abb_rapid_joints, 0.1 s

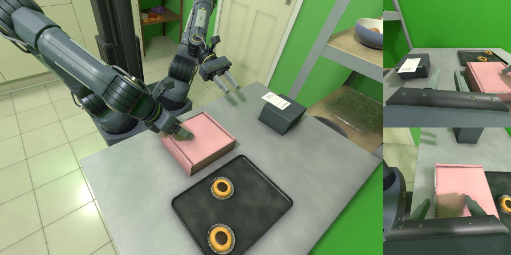R joints -1 7 14 110 -160 -51 89, 404 -54 63, 15 64 -75, 98 -2 18, 87. L joints -43 -23 -7 145 -107 41 96, 388 172 122, 96 -4 -28, -7 -100 -7, 35. Torso joints 310. Base. Camera 750 -317 524, -51 46 -72, 61 79 7
T_ROB_R: MoveAbsJ [-1.2,7.0,13.7,109.7,-159.7,-51.4,89.1], vmax, fine, tool0;
T_ROB_R: g_MoveTo 87.1;
T_ROB_L: MoveAbsJ [-42.5,-22.7,-6.8,144.7,-106.7,40.6,95.9], vmax, fine, tool0;
T_ROB_L: g_MoveTo 35.1;
Set_torso [310.3];
Set_base [0.0,0.0,0.0];

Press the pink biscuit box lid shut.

T_ROB_R: MoveAbsJ [-1.8,6.3,13.7,107.3,-160.4,-54.4,91.4], vmax, fine, tool0;
T_ROB_L: MoveAbsJ [-39.7,-26.7,-11.8,144.5,-111.1,31.7,83.3], vmax, fine, tool0;
Set_base [0.1,-0.1,0.0];
